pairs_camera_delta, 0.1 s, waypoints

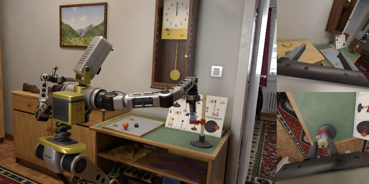R 344 133 1553, 7 99 16, 51 -17 85, 33. L -514 -95 1942, 93 5 37, 36 13 -92, 110. Base. Camera 570, 4 -99 -16

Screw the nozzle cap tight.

R: position x=+0 y=+0 z=-1 rotation rx=-0.1 ry=+1.8 rz=+0.1 grip=-33 | L: position x=+0 y=+0 z=+0 | base forward=+0 left=+0 turn_left=-0.1
